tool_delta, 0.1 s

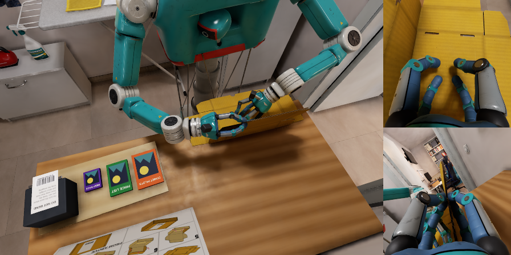R 150 518 305, 99 -15 2, 15 97 -21, 5, tips 0 -8 121, 7 0 122, 0 11 121, -6 0 121. L 194 684 431, -67 71 -22, -70 -50 51, 31, tips 0 24 123, 24 0 123, 0 -21 123, -21 0 123. Base. Camera 708, -1 87 49, 100 1 0

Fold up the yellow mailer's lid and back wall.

R446495484515488476495t500518487i472500477m500475481r524500480 L496494505501500500515t500500501i500500500m500484504r485500504
